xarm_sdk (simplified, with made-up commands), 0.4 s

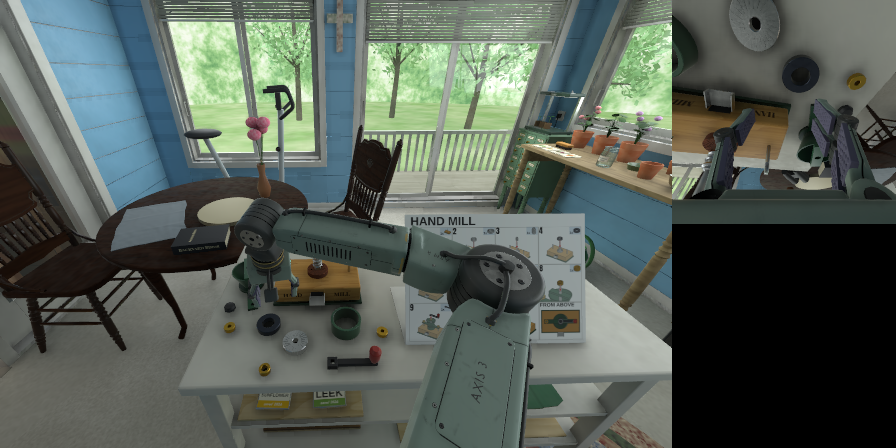R 693 209 91, 29 10 -95, -33 94 0, 74. Base. Camera 246 10 550, 86 10 -50, 12 -99 0
arm.set_servo_cartesian([692.9, 209.0, 90.9, 179.8, 18.1, -160.8])
arm.set_gripper_position(522)
base.move(0.0, 0.0, 0.0)

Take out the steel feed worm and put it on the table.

arm.set_servo_cartesian([751.1, 169.7, 138.9, 180.1, 5.2, -161.4])
